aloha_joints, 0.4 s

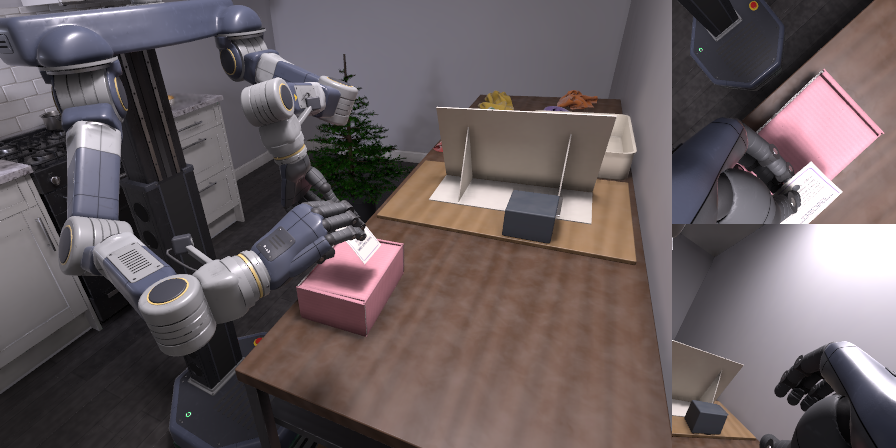R joints 42 55 -38 46 124 -84 -74, 606 -219 275, 17 84 -52, 37 43 82, 37, tips 15 21 124, 21 72 125, 3 73 125, -12 73 122, -27 75 109. L joints -12 75 -70 68 55 -109 -111, 505 -65 214, 74 11 -66, 67 -15 73, 0, tips 15 -39 124, 21 -52 125, 5 -48 125, -13 -47 121, -28 -64 109. Torso joints 684. Base. Camera 894 -645 587, -49 72 -49, 85 52 -8
[-0.208, 1.316, -1.223, 1.184, 0.951, -1.897, -1.937, 0.00, 0.015, -0.039, 0.124, 0.021, -0.052, 0.125, 0.005, -0.048, 0.125, -0.013, -0.047, 0.121, -0.028, -0.064, 0.109, 0.727, 0.951, -0.667, 0.795, 2.171, -1.464, -1.291, 0.38, 0.015, 0.021, 0.124, 0.021, 0.072, 0.125, 0.003, 0.073, 0.125, -0.012, 0.073, 0.122, -0.027, 0.075, 0.109, 0.684, 0.000, 0.000, 0.000]

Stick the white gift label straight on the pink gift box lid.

[-0.202, 1.274, -1.249, 1.194, 0.926, -1.880, -1.915, 0.00, 0.014, -0.053, 0.119, 0.020, -0.046, 0.122, 0.004, -0.041, 0.122, -0.013, -0.047, 0.121, -0.027, -0.064, 0.109, 0.742, 0.967, -0.735, 0.854, 2.073, -1.446, -1.214, 0.29, 0.015, 0.025, 0.124, 0.021, 0.067, 0.125, 0.004, 0.069, 0.125, -0.012, 0.067, 0.122, -0.028, 0.069, 0.109, 0.684, 0.000, 0.000, 0.000]
